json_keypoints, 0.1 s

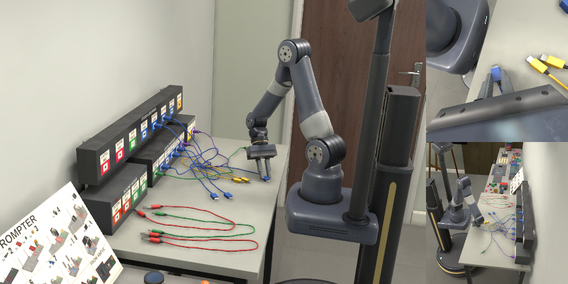R 273 -84 17, -29 50 -82, 87 50 0, 19. Base. Camera 92 1609 758, 21 -92 -34, -97 -24 3
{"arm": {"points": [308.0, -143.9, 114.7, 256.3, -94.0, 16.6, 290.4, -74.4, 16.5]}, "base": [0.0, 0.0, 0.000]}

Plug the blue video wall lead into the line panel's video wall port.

{"arm": {"points": [310.2, -145.1, 137.3, 267.0, -90.4, 39.2, 284.6, -80.3, 39.1]}}
